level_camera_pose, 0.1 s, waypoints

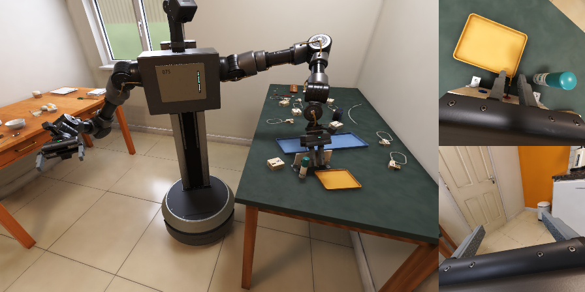R -565 415 561, 48 7 -88, -88 -3 -48, 110. L 392 537 673, 9 87 -49, -98 0 -19, 24. Base. Camera 588, -2 55 84, 100 3 0
R359604390548507412412497452110 L598634418509587451402500481024 B500500500

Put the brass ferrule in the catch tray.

L598635418510587451402500481024
